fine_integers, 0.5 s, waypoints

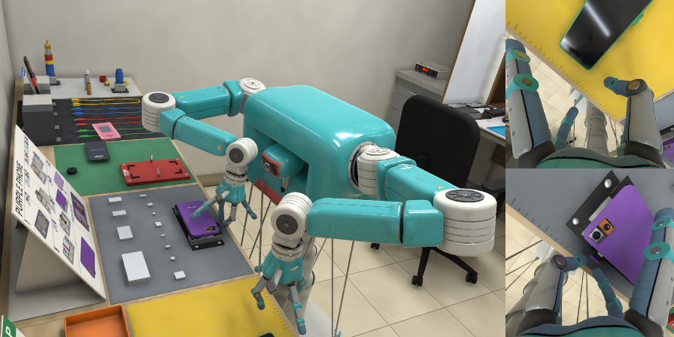R 281 -21 36, 15 -3 -99, -18 -98 0, 17, tips 0 -15 123, 96 0 108, 0 15 123, -95 0 110. L 368 335 84, 0 0 -100, 99 -14 0, 57, tips 0 35 123, 96 0 108, 0 -35 123, -92 0 112. Base. Camera 850 826 740, -54 -71 -46, -82 56 11
28094,-2132,3612,31078,-2873,2423,1679,0,-1506,12315,9611,0,10841,0,1512,12280,-9467,0,10998,36828,33474,8445,23713,20580,44,5731,0,3546,12313,9639,0,10840,0,-3525,12307,-9211,0,11211,0,0,0

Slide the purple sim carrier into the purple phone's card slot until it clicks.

28056,-2147,3150,31035,-2869,2720,563,0,-848,12321,9667,0,10859,0,935,12291,-9608,0,10863,36892,33367,8514,23715,20580,47,5807,0,3512,12341,9653,0,10868,0,-3533,12301,-9604,0,10820,7,-1,2
